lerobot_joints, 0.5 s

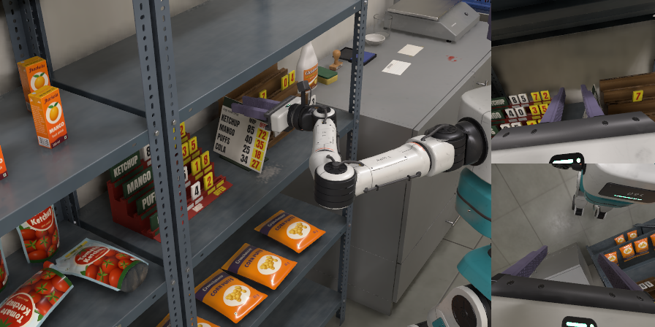R joints 161 29 -118 85 -32 109 -129, 334 -166 346, 0 0 -100, 0 100 0, 128. L joints 83 102 -85 129 4 -60 -90, 499 571 202, 84 54 -8, 55 -84 0, 40. Torso joints 332. Base. Camera -1036 1142 1040, 79 -30 -53, -37 -93 -3
{"right_j1.pos": 161.4, "right_j2.pos": 28.5, "right_j3.pos": -118.0, "right_j4.pos": 84.9, "right_j5.pos": -31.5, "right_j6.pos": 108.8, "right_j7.pos": -129.5, "right_grip.pos": 100, "left_j1.pos": 83.4, "left_j2.pos": 101.7, "left_j3.pos": -85.2, "left_j4.pos": 128.5, "left_j5.pos": 4.3, "left_j6.pos": -59.9, "left_j7.pos": -90.4, "left_grip.pos": 31, "t1.pos": 331.6, "forward.pos": 0.0, "left.pos": 0.0, "turn_left.pos": 0.0}

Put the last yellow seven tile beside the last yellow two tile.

{"right_j1.pos": 161.4, "right_j2.pos": 28.6, "right_j3.pos": -118.0, "right_j4.pos": 85.0, "right_j5.pos": -31.5, "right_j6.pos": 108.8, "right_j7.pos": -129.5, "right_grip.pos": 100, "left_j1.pos": 85.5, "left_j2.pos": 77.9, "left_j3.pos": -88.0, "left_j4.pos": 123.3, "left_j5.pos": 2.3, "left_j6.pos": -78.4, "left_j7.pos": -89.5, "left_grip.pos": 31, "t1.pos": 331.7, "forward.pos": 0.3, "left.pos": 0.0, "turn_left.pos": 0.0}
